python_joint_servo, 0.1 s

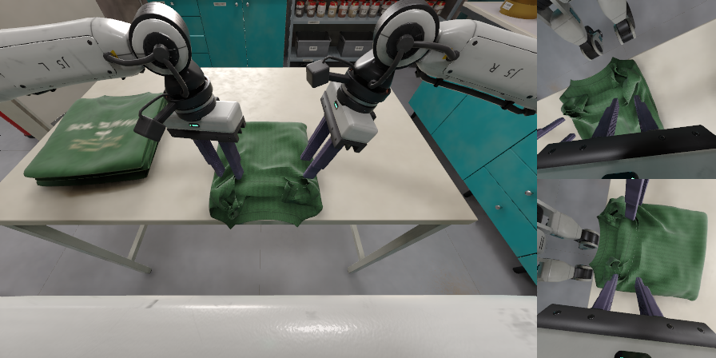R joints 89 42 -81 111 -82 83 -22, 421 -91 884, 1 27 -96, 100 2 1, 40. L joints 96 36 -89 110 -82 84 59, 411 89 874, 0 -14 -99, 26 96 -14, 36. Torso joints 266. Base. Head 0 55. Camera 142 0 1224, 58 0 -82, 0 -100 0
right.servo_j([1.558, 0.726, -1.416, 1.930, -1.436, 1.449, -0.391])
right.gripper.move(0.040)
left.servo_j([1.668, 0.634, -1.558, 1.928, -1.434, 1.471, 1.036])
left.gripper.move(0.036)
torso.move(0.266)
base.move(0.000, 0.000, 0.000)
head.move(-0.001, 0.958)

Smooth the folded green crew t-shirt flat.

right.servo_j([1.549, 0.740, -1.410, 1.931, -1.432, 1.436, -0.404])
left.servo_j([1.663, 0.633, -1.565, 1.933, -1.442, 1.462, 1.165])
